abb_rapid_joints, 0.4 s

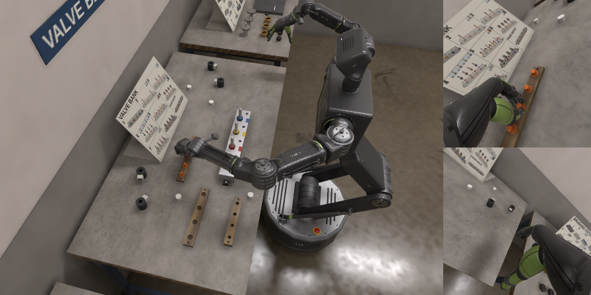R joints 106 105 -75 117 -88 83 -167, 335 -472 218, -1 -1 -100, 100 0 -1, 96, tips 15 -12 123, 23 106 124, 6 106 125, -10 40 66, -21 39 60. L joints 89 43 -101 67 109 -41 -24, 638 239 33, 5 -3 -100, -77 64 -6, 5, tips 15 -36 124, 24 -56 125, 5 -56 125, -10 -40 61, -21 -40 55. Torso joints 346. Base. Camera 281 1034 1212, 15 -59 -80, -97 -24 -1
T_ROB_R: MoveAbsJ [105.9,104.7,-75.3,117.3,-88.1,83.1,-167.1], vmax, fine, tool0;
T_ROB_R: g_MoveTo 96.0;
T_ROB_R: Set_thumb [15.1,-12.3,123.0];
T_ROB_R: Set_index [23.2,105.5,124.3];
T_ROB_R: Set_middle [6.1,106.3,125.3];
T_ROB_R: Set_ring [-10.1,40.1,66.3];
T_ROB_R: Set_little [-21.3,39.2,60.0];
T_ROB_L: MoveAbsJ [89.2,42.9,-101.0,67.0,109.2,-40.9,-24.2], vmax, fine, tool0;
T_ROB_L: g_MoveTo 5.1;
T_ROB_L: Set_thumb [15.0,-35.9,123.8];
T_ROB_L: Set_index [24.1,-56.3,125.3];
T_ROB_L: Set_middle [5.5,-55.7,125.1];
T_ROB_L: Set_ring [-9.6,-40.0,61.5];
T_ROB_L: Set_little [-21.1,-39.7,55.3];
Set_torso [346.2];
Set_base [0.0,0.0,0.0];

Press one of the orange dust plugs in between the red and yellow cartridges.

T_ROB_R: MoveAbsJ [105.6,105.4,-76.1,117.8,-88.4,81.8,-167.2], vmax, fine, tool0;
T_ROB_R: Set_thumb [14.9,-12.0,123.1];
T_ROB_R: Set_index [22.6,105.6,124.3];
T_ROB_R: Set_middle [5.4,106.3,125.3];
T_ROB_R: Set_ring [-10.1,40.3,66.2];
T_ROB_R: Set_little [-21.1,39.3,60.0];
T_ROB_L: MoveAbsJ [90.8,43.4,-101.9,68.3,109.2,-41.3,-23.0], vmax, fine, tool0;
T_ROB_L: g_MoveTo 0.0;
T_ROB_L: Set_thumb [15.8,-47.0,120.4];
T_ROB_L: Set_index [22.7,-50.4,123.3];
T_ROB_L: Set_middle [5.5,-50.7,122.5];
T_ROB_L: Set_ring [-9.6,-40.0,58.0];
T_ROB_L: Set_little [-21.2,-40.7,52.9];
Set_torso [352.3];
Set_base [-0.1,0.1,0.0];
